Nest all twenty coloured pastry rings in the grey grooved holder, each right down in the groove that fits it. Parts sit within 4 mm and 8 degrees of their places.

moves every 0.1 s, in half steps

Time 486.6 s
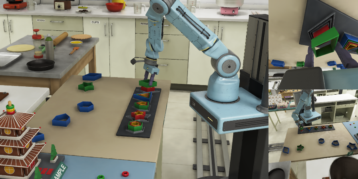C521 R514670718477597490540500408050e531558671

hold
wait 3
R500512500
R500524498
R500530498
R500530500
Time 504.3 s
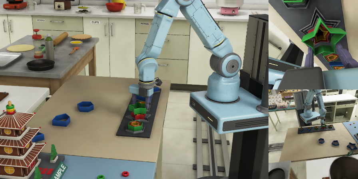C521 R513670630500600500411500546051e548547647

R501504496
R498502500
hold
R500500500
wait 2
R500512500
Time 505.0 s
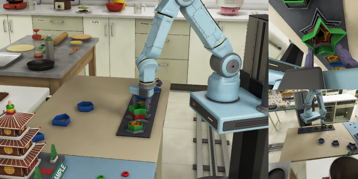C521 R513670630500600500411500545051e548547646

R500524500
R500530500
R500530500
R500524500
R500518500
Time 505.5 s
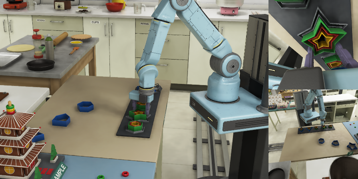C521 R513678630500600500411500545051e543551644

R500510500
hold
hold
R500500500500500500521
hold
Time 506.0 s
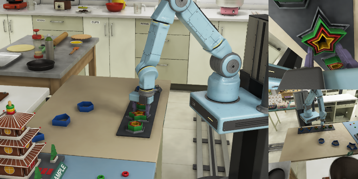C521 R513679630500600500411500545053e542552643

R500498500
R502492500
R502476500
R500462500
R488466504
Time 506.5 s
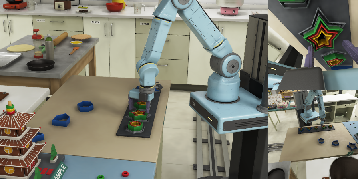C521 R513674630500600500411500545072e545549645

R475478508
R454488517500502498500
R435492526500506500500
R414496533500506500500
R402498537500506500500
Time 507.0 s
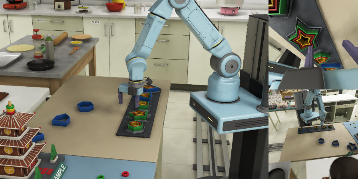C521 R499670635500600500412500548072e541551650

R395500540500506500500
R396500538500508500500
R396500538500508500500e454544517
R397500540500506500500
R396500538500506500500
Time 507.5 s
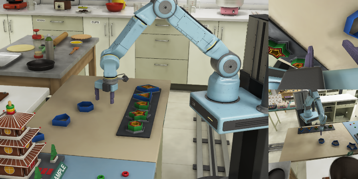C521 R473670645501600500415501553072e528563657

R402504537500506500500
R418506531500506502500
R439510523498504502500
R460510514
R475510510500502500500
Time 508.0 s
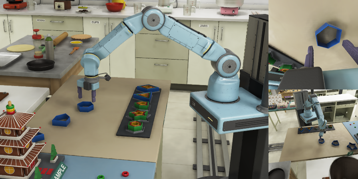C521 R451672653501600499418501557072e518576661

R490508501
hold
R500504500
hold
hold
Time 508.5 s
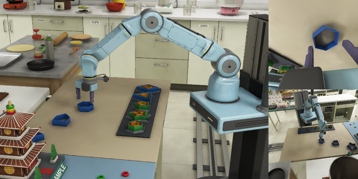C521 R449673653501600499418501557072e517578661

hold
R502502500
R500508500
R500516500
R500522500
R500524500
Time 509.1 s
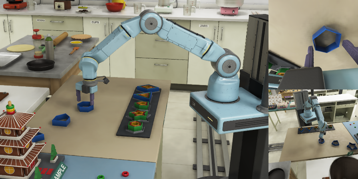C521 R449676653501600499418501557072e516579661

R500524500
R500520500
R498514500
hold
hold
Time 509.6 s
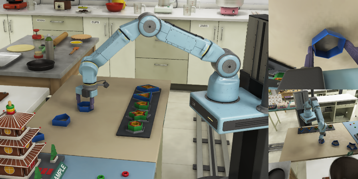C521 R449681653501600499418501557072e515582661

R500500500
hold
R500502500500500500492
hold
hold
hold
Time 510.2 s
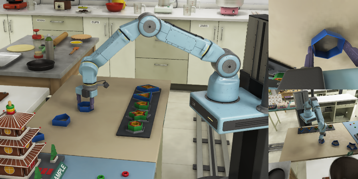C521 R449681653501600499418501557068e515582661

hold
R500500500500500500495
hold
hold
R500488500
R500476500
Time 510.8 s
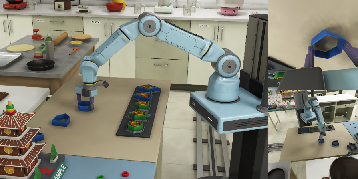C521 R449680653501600499418501557067e515582661

R500462500
R502456500
R511458492500498500500
R523462480500496500500
R543474461500490500500
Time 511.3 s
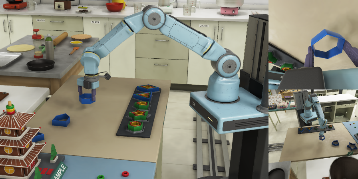C521 R453669650501600499417501555067e519574660

R562482444500486500500
R580490429500482500500
R591496418500480500500
R598500410500478498500
R598500412500478498500
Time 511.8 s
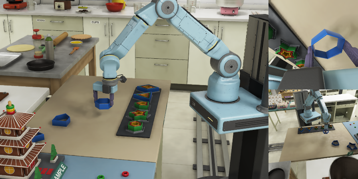C521 R476667630501600499408501539067e531561651

R598500414500478500500
R596500415500478500500
R596500413500478500500
R589502420502480500500
R578506430500484498500
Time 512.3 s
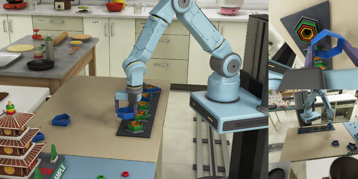C521 R502668607501600500402501520067e543553638

R559510447500488498500
R538512468500492500500
R521512481500494500500
R509510493
R502506498
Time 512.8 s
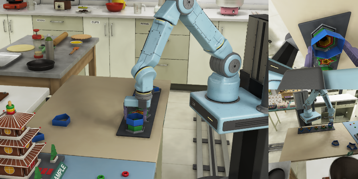C521 R510670601501600500401501515067e545553633

hold
hold
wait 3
R498512500
R498522502
R498530502
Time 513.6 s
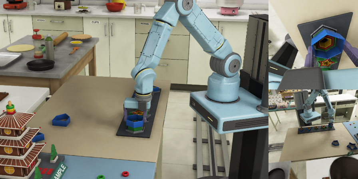C521 R509673601501600500401501515067e544555632

R500530502
R500526500
R502518500
R500510500
hold
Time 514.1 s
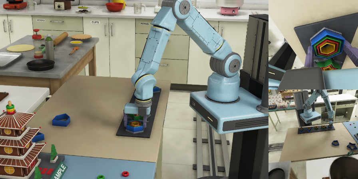C521 R509678601501600500401501515068e542558630

hold
R500502500500500500510
R500500500
R500498500
R502492500
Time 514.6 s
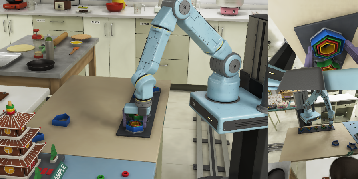C521 R510678601501600500401501515072e542558630

R502474500
R498460500
R488466504
R475480506498502500500
R451488511496502501500
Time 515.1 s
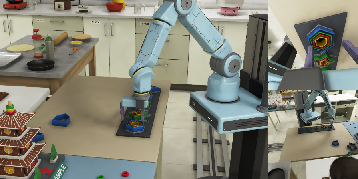C521 R507671602501600500401501515072e544554633

R430490517492500501500
R410496522492500501500e458524533
R395498526490502501500e450534534
R391500527490502501500
R389500527490502501500
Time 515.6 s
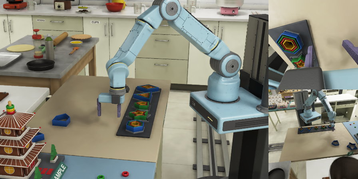C521 R479670608500600491401501516072e532562642

R388500525490500503500
R387500527490502503500
R387500527490502503500
R389500527490502501500
R394502524490502501500
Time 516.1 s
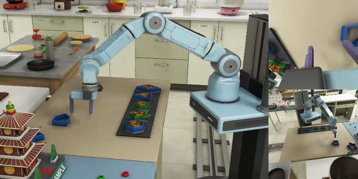C521 R449670615498598482402501517072e518578651

R402502523490502503500
R416504521492500503500
R432508516494500503500
R451512509494502501500
R471510506
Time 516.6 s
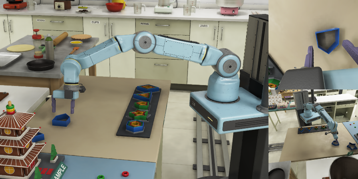C521 R431672619497597476402502518072e509600653

R486508502
R496506501500500502500
hold
R500500500
hold
hold
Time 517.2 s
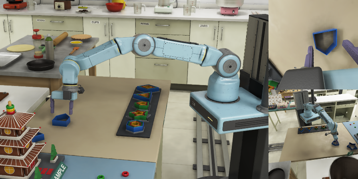C521 R429673619496597476402501518072e508603653

R500510500
R500522500
R498530498
R498530500
R498526500
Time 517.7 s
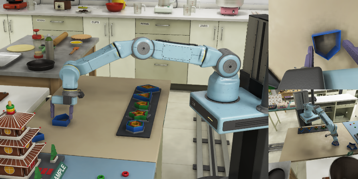C521 R429679619496597476402501518072e507607653

R498520500
R496510501
R498502500
hold
hold
R500500500500500500488
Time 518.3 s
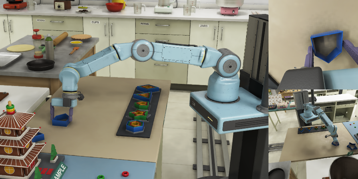C521 R429681619496597476402501518072e507609652

hold
hold
hold
hold
R500500500500500500495
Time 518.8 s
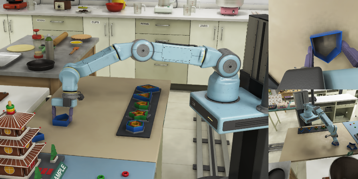C521 R429681619496597476402501518064e507609652

hold
hold
R500490500
R500476500
R500460500
R502452502500498500500
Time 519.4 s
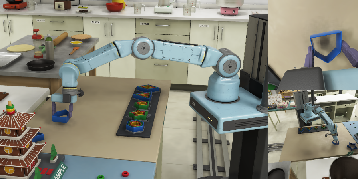C521 R429676619496597476402501518063e507606653

R513456506500492500500
R526464514500486500500
R548474525500474500500
R568482536500462500500
R586490546500452498500
